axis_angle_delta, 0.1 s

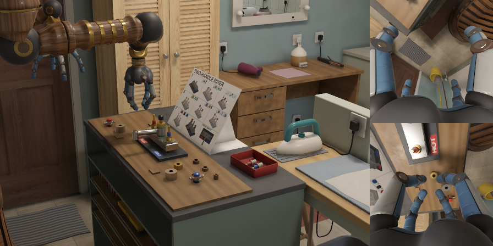R 630 222 163, -1 0 -100, -59 81 0, 41, tips 0 -31 179, 31 0 179, 0 30 179, -31 0 179. L 342 487 283, 0 0 -100, 0 -100 0, 195, tips 0 110 179, 110 0 179, 0 -110 179, -110 0 179. Base. Camera -132 -1830 884, 40 85 -35, 90 -43 -1

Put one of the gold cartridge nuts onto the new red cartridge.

right position: -0.7 2.2 -3.0; rotation: 0.01 -0.03 1.00 18.5; gripper: 4.1; thumb: 0.0 0.0 0.0; index: 0.0 0.0 0.0; middle: 0.0 0.0 0.0; ring: 0.0 0.0 0.0
left position: 0.0 0.0 0.0; rotation: -0.95 0.30 0.03 0.1
base: 0.0 0.0 0.0
